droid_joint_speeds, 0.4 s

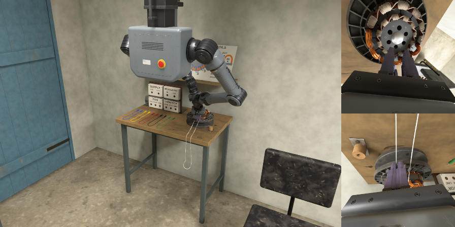R joints 30 29 -76 94 -17 -56 77, 444 -44 88, 48 16 -87, -31 95 0, 3. L joints 54 13 -73 60 -60 -21 -46, 542 1 135, 9 -32 -94, 23 -91 34, 21. Torso joints 595. Base. Camera -1244 -782 869, 80 47 -37, 50 -86 0

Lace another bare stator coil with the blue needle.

[0.04, -0.12, 0.13, -0.16, -0.15, 0.04, 0.00, 0.99, -0.02, -0.07, -0.04, -0.15, 0.08, 0.03, -0.08, 0.85, 0.000, 0.000, 0.000, 0.000]
